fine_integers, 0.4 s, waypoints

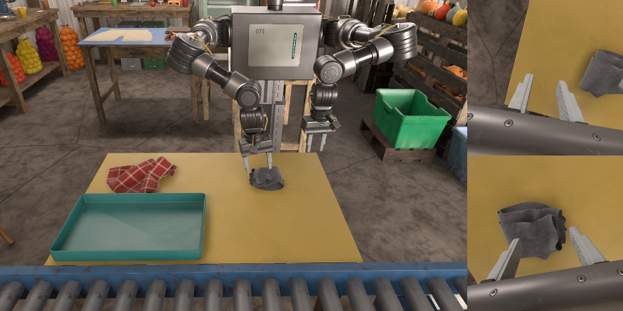R 507 -81 899, -2 15 -99, 12 -98 -15, 71. L 475 121 962, 0 0 -100, 12 -99 0, 36. Base. Camera 1460 -195 1572, -84 2 -55, 2 100 1
50717,-8137,89878,-29817,-1772,116,7075,47488,12108,96175,31327,1927,-72,3596,0,0,0

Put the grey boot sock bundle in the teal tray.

48834,-8434,84801,-29815,-1771,117,7375,47489,12063,96167,31333,1925,-74,3596,2,0,-2
